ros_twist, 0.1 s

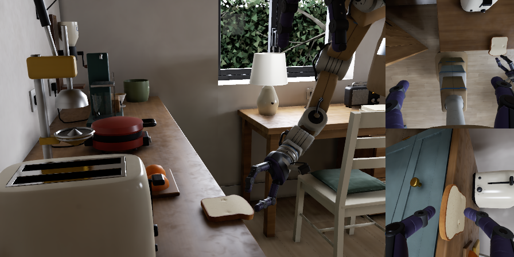R 295 -292 22, 75 52 -41, 44 8 90, 45, tips 0 -31 146, 0 30 146. L 347 13 404, 0 0 -100, 0 -100 0, 126, tips 0 75 146, 0 -74 147. Camera 599 473 412, -19 -95 -25, -98 20 -2

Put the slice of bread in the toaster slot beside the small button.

right_twist: {linear: {x: 0.034, y: -0.005, z: -0.034}, angular: {x: -0.29, y: -0.31, z: 0.60}}
right_gripper: {position: 0.045}
right_thumb: {thumb_x: 0.000, thumb_y: 0.000, thumb_z: 0.000}
right_index: {index_x: 0.000, index_y: 0.000, index_z: 0.000}
left_twist: {linear: {x: 0.000, y: 0.000, z: 0.000}, angular: {x: 0.00, y: 0.00, z: 0.00}}
left_gripper: {position: 0.126}
left_thumb: {thumb_x: 0.000, thumb_y: 0.000, thumb_z: 0.000}
left_index: {index_x: 0.000, index_y: 0.000, index_z: 0.000}
